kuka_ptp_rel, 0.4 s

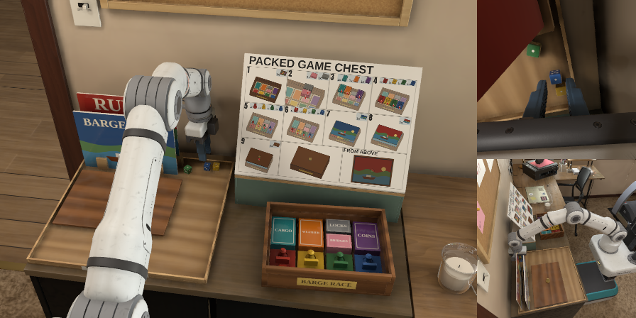R joints 0 55 66 -4 59 -79, 742 -14 62, -1 -6 -100, 99 -15 -1, 25. Torso joints 438. Base. Camera -395 -282 1007, 76 12 -64, 15 -99 0

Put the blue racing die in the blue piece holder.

PTP_REL {A1 1.43, A2 -0.63, A3 1.66, A4 3.29, A5 -1.63, A6 -6.97}
